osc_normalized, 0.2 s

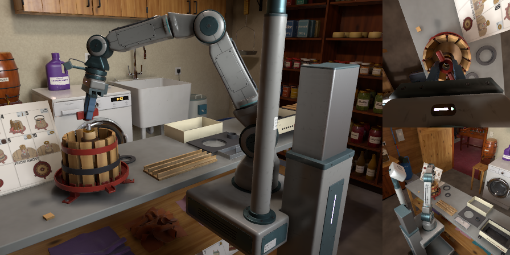R 448 413 1015, 4 26 -97, 99 -16 0, 31. Base. Camera -539 772 1265, 74 -61 -28, -63 -78 1

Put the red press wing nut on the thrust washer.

[0.003, -0.005, -0.047, 0.000, 0.000, 0.000, 0.62, 0.000, 0.000, 0.000]
